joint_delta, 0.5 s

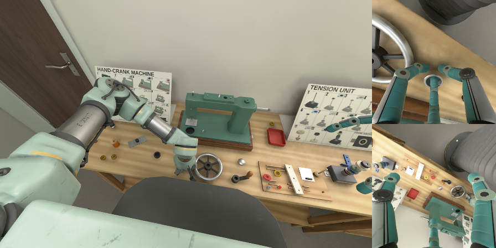R joints 103 75 -70 132 -122 144 95, 303 -351 398, 0 0 -100, 0 100 0, 142, tips 0 -82 147, 71 41 147, -71 41 147. L joints 78 16 -124 112 -144 77 -122, 365 66 17, 8 4 -100, -87 49 -5, 22, tips 0 19 146, 16 -10 147, -16 -9 146. Torso joints 463. Base. Head 10 52. Camera 99 10 692, 61 11 -79, 17 -99 0

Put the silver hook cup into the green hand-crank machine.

Rm500500500 L500500501500503499498487t500493501i494504500m506504501 B500500500
